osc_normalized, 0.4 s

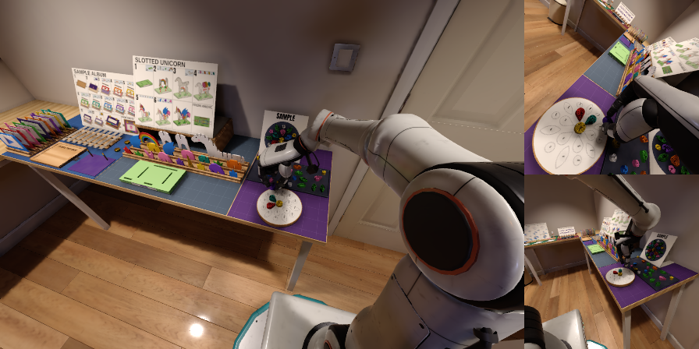R 495 259 68, 2 2 -100, 4 100 2, 7, tips 21 46 177, 23 85 179, 10 63 96, -14 59 85, -30 57 77. Camera 19 177 611, 68 17 -71, 25 -97 0

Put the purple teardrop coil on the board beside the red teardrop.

[-0.438, -0.189, -0.010, -0.001, -0.003, 0.203, 1.00, 0.000, 0.000, 0.000, 0.000, 0.000, 0.000, 0.000, 0.000, 0.000, 0.000, 0.000, 0.000, 0.000, 0.000, 0.000]
